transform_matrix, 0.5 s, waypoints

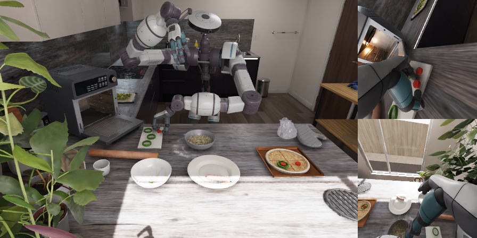R 696 18 532, -6 39 -92, 100 1 -6, 119, tips 21 -14 152, 30 130 154, 6 130 155. L 609 -175 15, 32 -8 -94, 25 97 1, 19, tips 24 -30 133, 25 -86 135, 9 -54 93. Base. Camera 1805 331 737, -86 -27 -43, -30 96 0
right matrix: 0.015 0.998 -0.056 0.696 0.919 0.008 0.393 0.018 0.393 -0.058 -0.918 0.532; gripper: 0.119; thumb: 0.021 -0.014 0.152; index: 0.030 0.130 0.154; middle: 0.006 0.130 0.155
left matrix: -0.911 0.255 0.323 0.609 0.243 0.967 -0.076 -0.175 -0.332 0.009 -0.943 0.015; gripper: 0.019; thumb: 0.024 -0.030 0.133; index: 0.025 -0.086 0.135; middle: 0.009 -0.054 0.093
base: 0.000 0.000 0.000

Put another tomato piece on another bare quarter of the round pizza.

right matrix: 0.015 0.998 -0.056 0.696 0.919 0.008 0.393 0.019 0.393 -0.057 -0.918 0.532
left matrix: -0.911 0.255 0.324 0.609 0.243 0.967 -0.076 -0.175 -0.332 0.009 -0.943 0.016; gripper: 0.010; thumb: 0.024 -0.036 0.133; index: 0.027 -0.076 0.135; middle: 0.009 -0.054 0.092
